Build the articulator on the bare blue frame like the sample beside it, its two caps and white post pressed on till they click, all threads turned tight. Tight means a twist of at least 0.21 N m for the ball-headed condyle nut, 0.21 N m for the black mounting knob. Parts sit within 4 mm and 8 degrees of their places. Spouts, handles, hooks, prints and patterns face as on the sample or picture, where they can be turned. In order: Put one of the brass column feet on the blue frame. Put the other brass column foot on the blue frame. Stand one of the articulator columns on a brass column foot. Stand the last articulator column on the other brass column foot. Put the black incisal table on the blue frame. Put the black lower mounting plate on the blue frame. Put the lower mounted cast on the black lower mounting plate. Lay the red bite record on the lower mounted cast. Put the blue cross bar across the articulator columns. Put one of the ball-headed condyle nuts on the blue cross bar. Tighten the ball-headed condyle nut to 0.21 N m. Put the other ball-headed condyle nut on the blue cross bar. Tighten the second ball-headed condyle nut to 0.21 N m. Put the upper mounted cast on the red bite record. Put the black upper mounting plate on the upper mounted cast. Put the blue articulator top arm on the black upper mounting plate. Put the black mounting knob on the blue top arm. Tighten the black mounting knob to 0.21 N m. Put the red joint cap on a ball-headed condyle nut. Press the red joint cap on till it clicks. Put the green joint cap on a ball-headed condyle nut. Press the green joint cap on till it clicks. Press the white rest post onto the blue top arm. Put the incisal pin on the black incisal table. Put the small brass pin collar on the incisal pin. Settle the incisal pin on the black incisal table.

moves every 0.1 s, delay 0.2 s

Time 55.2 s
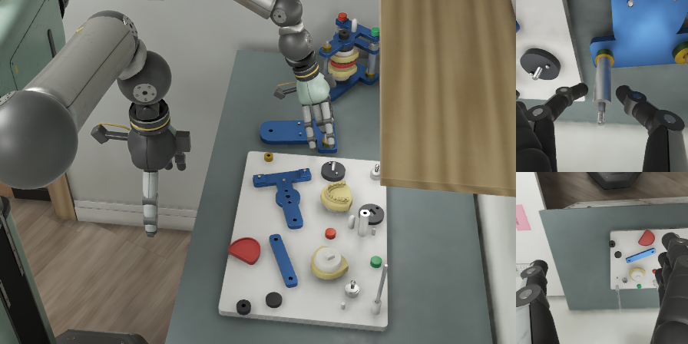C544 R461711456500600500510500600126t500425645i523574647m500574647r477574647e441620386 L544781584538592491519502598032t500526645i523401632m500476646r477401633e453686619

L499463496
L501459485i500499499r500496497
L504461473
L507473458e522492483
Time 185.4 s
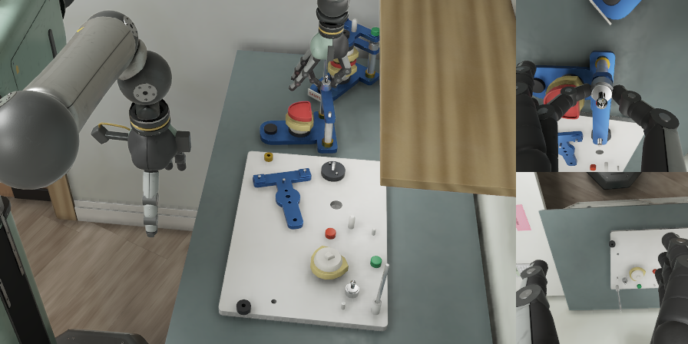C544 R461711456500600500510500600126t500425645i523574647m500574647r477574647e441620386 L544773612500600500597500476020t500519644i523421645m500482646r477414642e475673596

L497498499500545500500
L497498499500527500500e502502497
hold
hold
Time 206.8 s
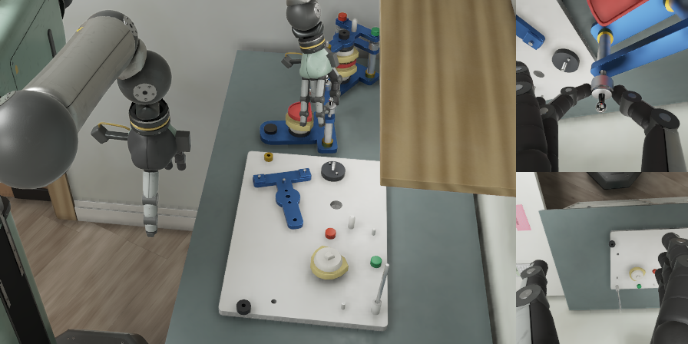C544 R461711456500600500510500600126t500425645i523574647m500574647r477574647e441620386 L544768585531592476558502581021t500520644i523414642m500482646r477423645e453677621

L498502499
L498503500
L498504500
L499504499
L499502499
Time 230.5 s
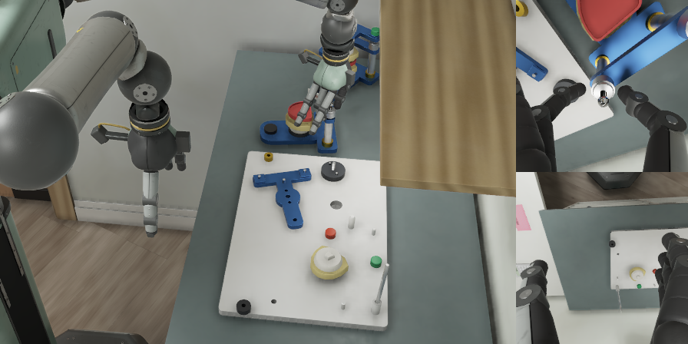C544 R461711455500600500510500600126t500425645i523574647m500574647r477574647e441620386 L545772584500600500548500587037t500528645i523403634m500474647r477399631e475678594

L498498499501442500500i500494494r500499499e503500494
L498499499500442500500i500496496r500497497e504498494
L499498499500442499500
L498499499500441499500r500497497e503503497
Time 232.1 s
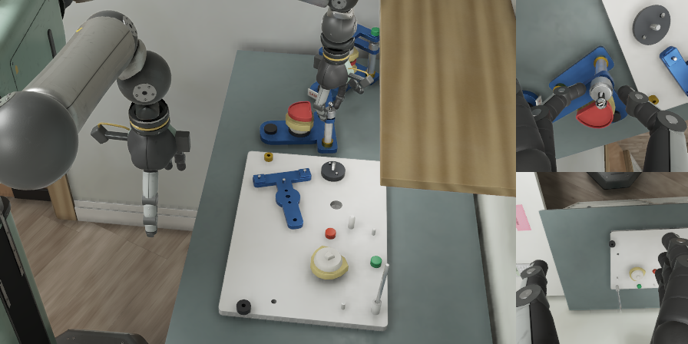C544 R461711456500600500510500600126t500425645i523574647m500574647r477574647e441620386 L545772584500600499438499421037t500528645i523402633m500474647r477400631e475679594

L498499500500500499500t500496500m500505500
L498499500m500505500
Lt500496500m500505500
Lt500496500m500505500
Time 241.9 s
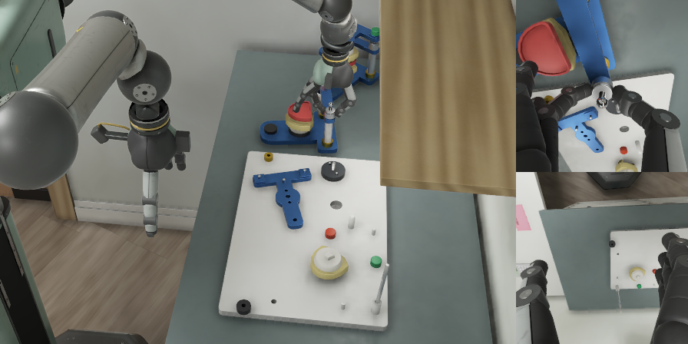C544 R461711456500600500510500600126t500425645i523574647m500574647r477574647e441620386 L545773584500600501584500445020t500520644i523423646m500482646r477422645e477666592

L499498499500520500500
hold
Lt500488495m500520492
Lt500490497m500517494
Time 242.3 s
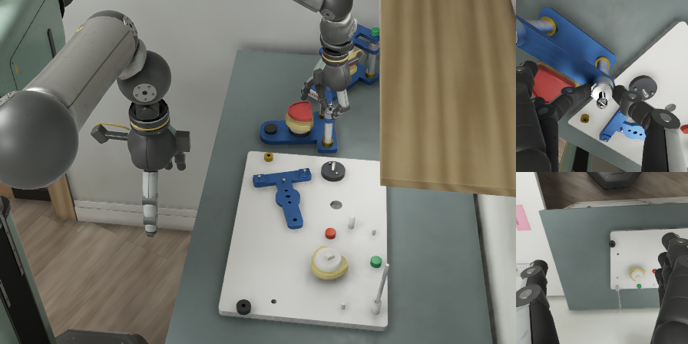C544 R461711456500600500510500600126t500425645i523574647m500574647r477574647e441620386 L545773584501600500551500414020t500520644i523423646m500482646r477422645e477668593

Lt500495498m500509497
Lt500499500m500501500
L499498499500492500500t500501500m500500499
L498498499500476500500m500500499
L498498498499461500500t500501500
L497499499500451500500t500501500m500501500
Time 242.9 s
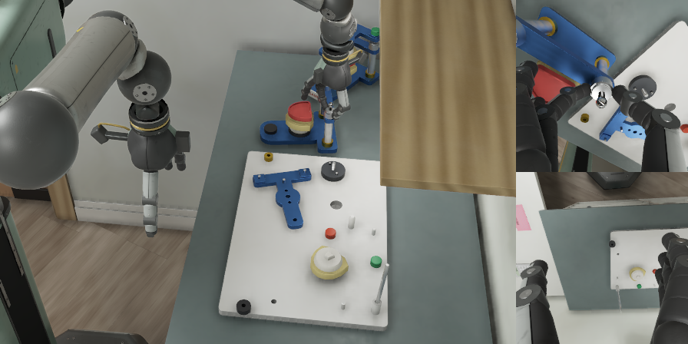C544 R461711456500600500510500600126t500425645i523574647m500574647r477574647e441620386 L545772584500600500559500419024t500521644i523423646m500479647r477422645e476668593

L497499499500445500500t500505500m500498500
L498499499500442500500t500506500i500488493m500495500r500489494
L498499500501442500500i500486492r500486492
L498499499501442500500i500486492r500482490
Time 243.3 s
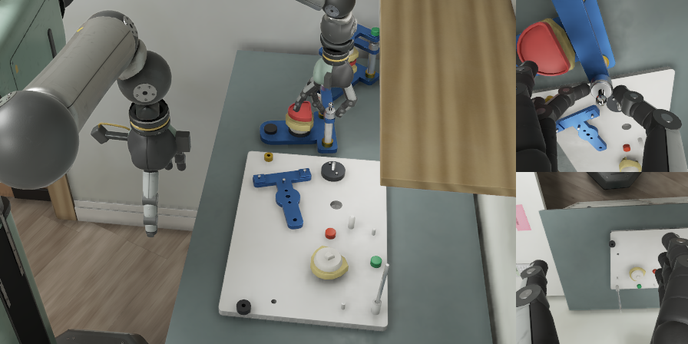C544 R461711456500600500510500600126t500425645i523574647m500574647r477574647e441620386 L545772584500600500598500481028t500524644i523422645m500478646r477422645e476673594

L498499499501441499500i500487491r500486491
L498499499500442499500i500489492r500490493
L498499500500442500500i500491493r500495496e502504494
L498499500500443500500e505500493
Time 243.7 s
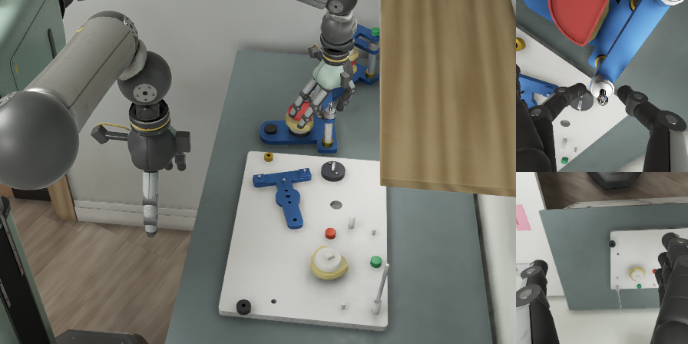C544 R461711456500600500510500600126t500425645i523574647m500574647r477574647e441620386 L545772584501600501577499564036t500528644i523405635m500474646r477402633e475677595

L499498498501441500500r500497497e503499492
L498499498501441500500i500499499e503500493
L498499499500442500500e502500495
L499498500500443499500
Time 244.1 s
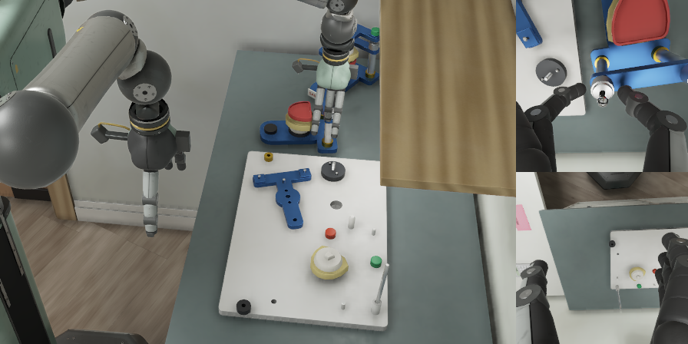C544 R461711456500600500510500600126t500425645i523574647m500574647r477574647e441620386 L545772584500600501500499600036t500528644i523398630m500474646r477398630e476677593

L498498500501442499500e503501496
L498499500500441500500
L498499499500444500500e503498494
L497500499500449500500e502494497
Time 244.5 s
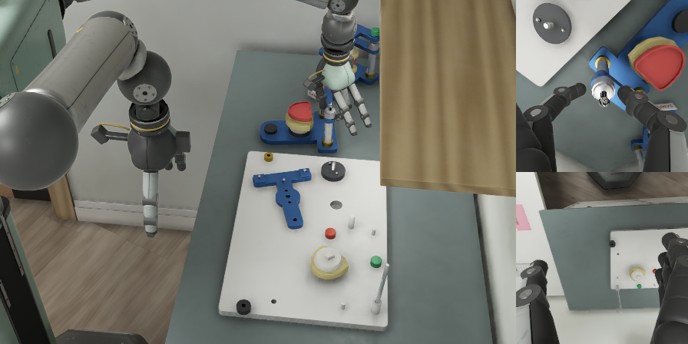C544 R461711456500600500510500600126t500425645i523574647m500574647r477574647e441620386 L545772584500600500423499564037t500528644i523398629m500474646r477398629e476677593

L499498499501462499500
L498498500500481500500
L498499500500495500500
L498499500
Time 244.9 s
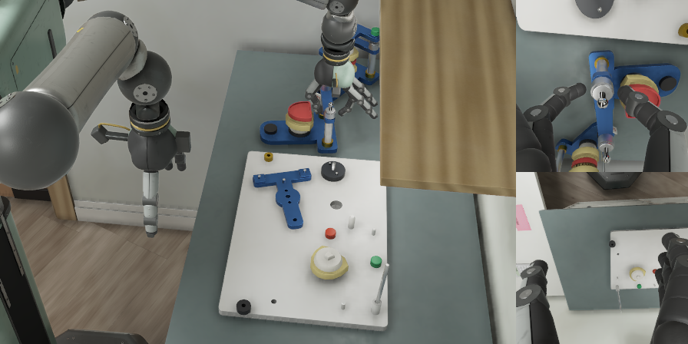C544 R461711455500600500510500600126t500425645i523574647m500574647r477574647e441620386 L545772584500600500400500504037t500528644i523398629m500474646r477398629e476676593

L498499499
hold
Lt500498500m500503500
L498499499500500499500t500496500m500505500
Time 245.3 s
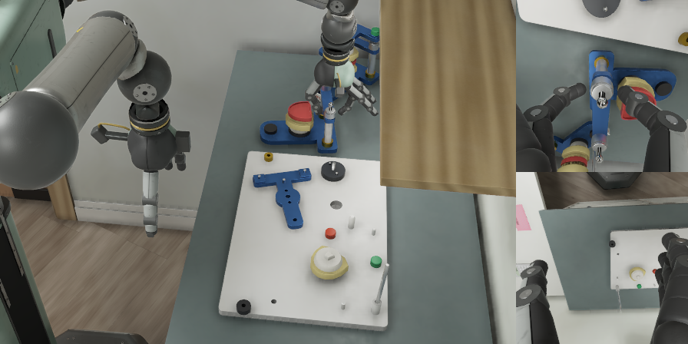C544 R461711456500600500510500600126t500425645i523574647m500574647r477574647e441620386 L545772584500600500400500502036t500528644i523398629m500474646r477398629e476676594

L498499500
Lt500496500m500505500
Lt500496500m500505500
hold
Lt500496501m500499500
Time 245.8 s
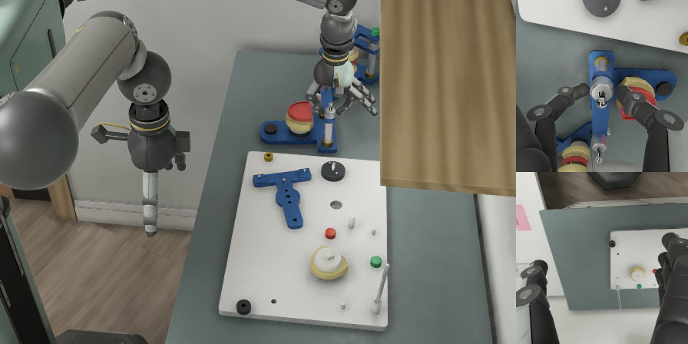C544 R461711456500600500510500600126t500425645i523574647m500574647r477574647e441620386 L545772584500600500400500502027t500524644i523398629m500479647r477398629e475676594

L498499499t500493498i500502501m500513495r500502502
L498500499499508500500t500483493i500506505m500529487r500506505
L499500499499525500500t500474487i500506505m500541477
L499500499500540500500i500506505m500539478r500506505e504493493
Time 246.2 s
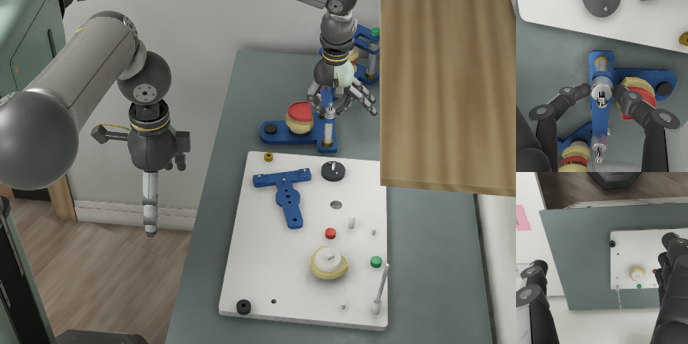C544 R461711456500600500510500600126t500425645i523574647m500574647r477574647e441620386 L545773584500600499400500507022t500521644i523400631m500481646r477399631e475676594

L498500499500549500500t500474488i500506505m500539478r500506505
L498500499500554500500i500507505r500507505
L499500500500555500500i500507504r500507505
L499500500500555500500i500507504m500538478r500506504e504489492
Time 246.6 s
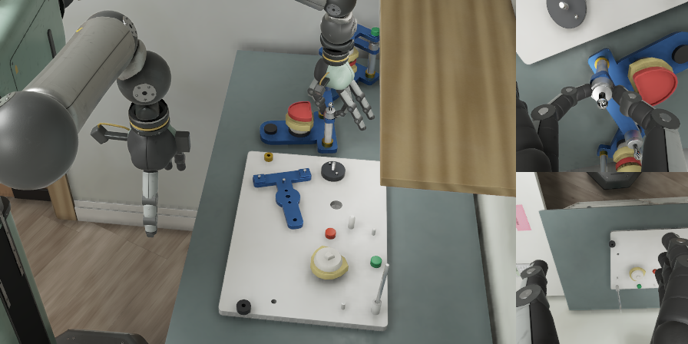C544 R461711456500600500510500600126t500425645i523574647m500574647r477574647e441620386 L545773584500600499428500569020t500520644i523407637m500483646r477407637e476673594

L499499500500555500500i500507504r500506504
L499499499500553500500i500507504e503497494
L499499499500547500500i500507504
L499499499500536500500e503503495
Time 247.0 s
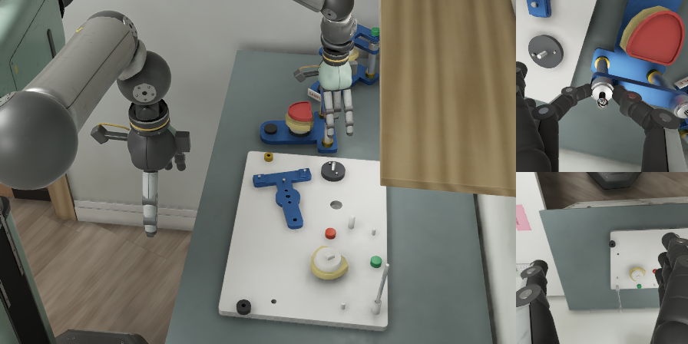C544 R461711455500600500510500600126t500425645i523574647m500574647r477574647e441620386 L545773584500600500500500600019t500520644i523416642m500483646r477414642e477669592

L499499499500518500500
Lt500477489i500503501m500535481
Lt500474487m500538478
hold
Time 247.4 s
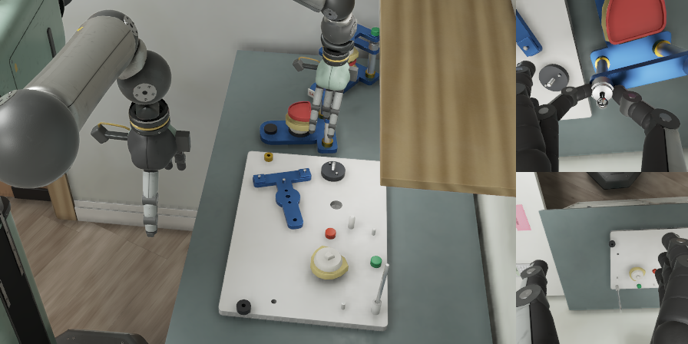C544 R461711456500600500510500600126t500425645i523574647m500574647r477574647e441620386 L545773584499600499533501594019t500520644i523421645m500483646r477415642e477669592

L499499499500505500500
L499499499500516500500
L499499499500526500500e501502495
L499499499500533500500
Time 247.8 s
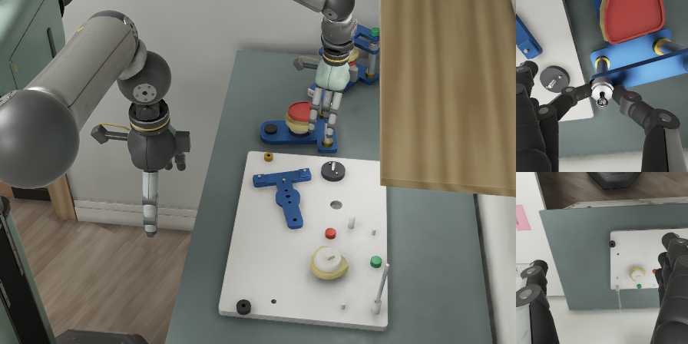C544 R461711456500600500510500600126t500425645i523574647m500574647r477574647e441620386 L545773584499600499543501590019t500520644i523423645m500483646r477415642e477668592

L499499499500536500500e503504496
L499499499500537500500t500476489m500536480
L499499499500535500500t500481492i500501500m500530486e502502495
L499499499500532500500t500479491m500533483
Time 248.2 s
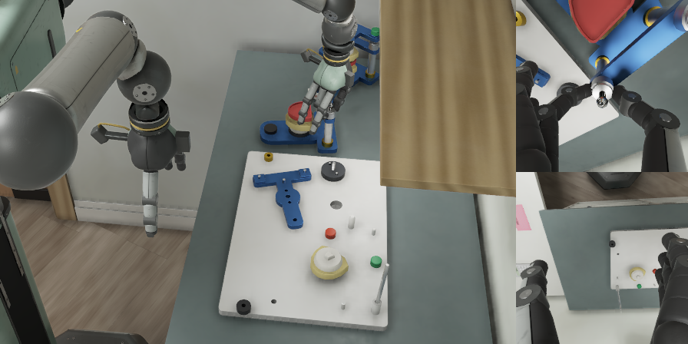C544 R461711456500600500510500600126t500425645i523574647m500574647r477574647e441620386 L545773584499600500582501557019t500519644i523423645m500483646r477415642e477669592

L499499500500524500500t500476489i500499500m500537480e502502495
L499499500500512500500t500475488i500499500m500539478
hold
hold
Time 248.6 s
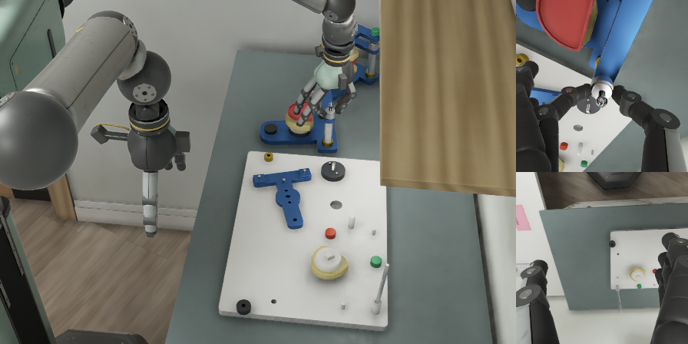C544 R461711455500600500510500600126t500425645i523574647m500574647r477574647e441620386 L545773584499600500597501526019t500519644i523422645m500482646r477415642e477669591

L499499500500510499500
L499499500500520499500e500502499
L499499500500523500500
L499499500500522500500
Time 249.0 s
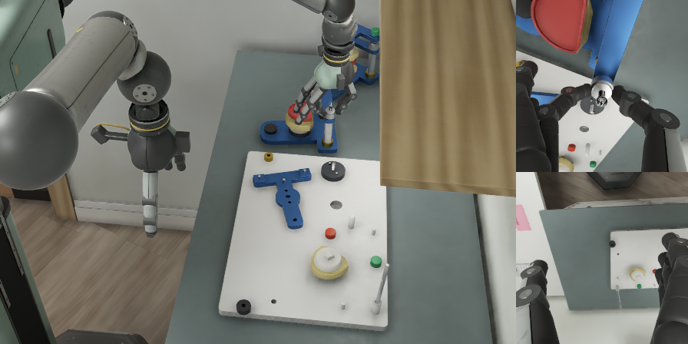C544 R461711455500600500510500600126t500425645i523574647m500574647r477574647e441620386 L545773584499600500599501512019t500519644i523422645m500482646r477415642e477668592

L499499499501514500500
hold
hold
L499499499500512499500e500506500
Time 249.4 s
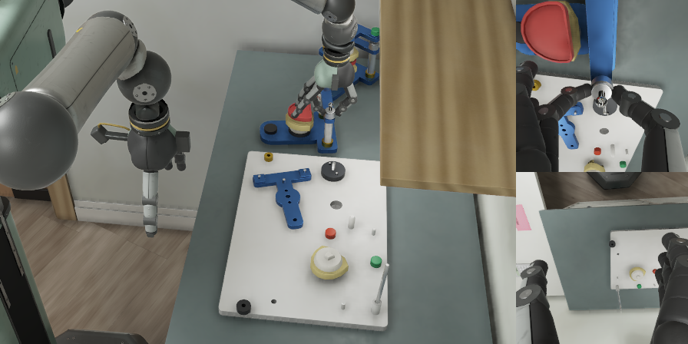C544 R461711456500600500510500600126t500425645i523574647m500574647r477574647e441620386 L545773584499600501600501491020t500519644i523422645m500482646r477415642e478668591

L499499499499522499500
L499499500499517500500
L499499499500507500500
L499499499
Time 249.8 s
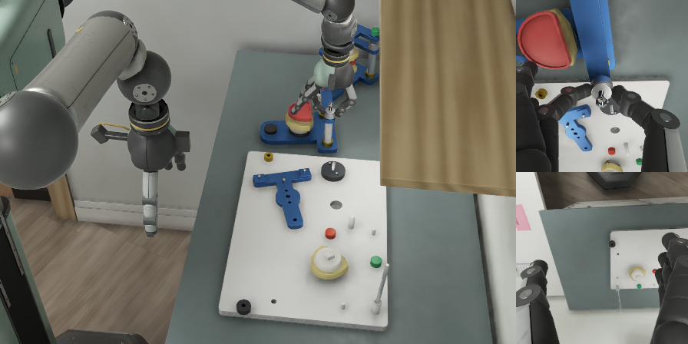C544 R461711456500600500510500600126t500425645i523574647m500574647r477574647e441620386 L545773584499600500596501473020t500519644i523422645m500482646r477415642e477668591

hold
Lt500481492m500531485
L499498499t500493498m500511497
L499497499t500501500m500500501
Lm500500499
Lt500501500m500501499
